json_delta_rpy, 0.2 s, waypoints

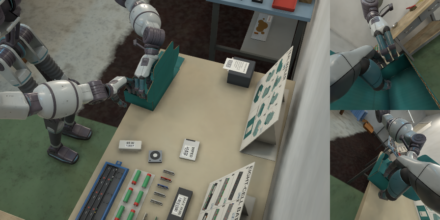R 599 -148 907, 32 18 -93, 5 98 21, 55, tips 22 20 154, 29 96 154, 6 96 155. L 662 -80 904, 18 -25 -95, 3 97 -25, 55, tips 21 -20 153, 29 -96 154, 6 -96 154. Base. Camera 1212 -1196 2352, -23 57 -79, 94 34 -3

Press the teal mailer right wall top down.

{"right": {"position": {"x": 1.9, "y": -1.3, "z": -10.4}, "rotation": {"roll": -0.8, "pitch": 0.3, "yaw": -0.1}, "thumb": {"thumb_x": 0.0, "thumb_y": 0.3, "thumb_z": 0.0}, "index": {"index_x": 0.5, "index_y": -0.2, "index_z": 0.7}, "middle": {"middle_x": 0.0, "middle_y": 0.4, "middle_z": 0.0}}, "left": {"position": {"x": -0.1, "y": 0.8, "z": -17.9}, "rotation": {"roll": 2.6, "pitch": 1.2, "yaw": -0.2}, "thumb": {"thumb_x": 0.2, "thumb_y": 0.1, "thumb_z": 0.1}, "index": {"index_x": 1.0, "index_y": 4.1, "index_z": 0.1}, "middle": {"middle_x": 0.3, "middle_y": -0.9, "middle_z": 3.2}}, "base": {"forward": 0.3, "left": 0.4, "turn_left": 0.0}}
